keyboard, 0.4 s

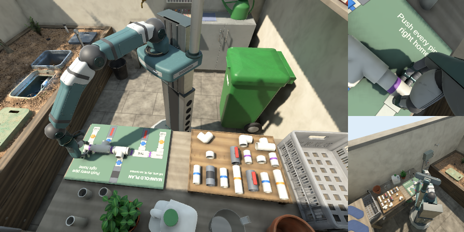R -511 808 405, 7 80 60, -9 60 -79, 27, tips 15 24 124, 25 66 126, 6 66 125. Base. Camera 1732, -2 79 61, 100 2 0

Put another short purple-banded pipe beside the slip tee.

> d3 r1 s2 x15
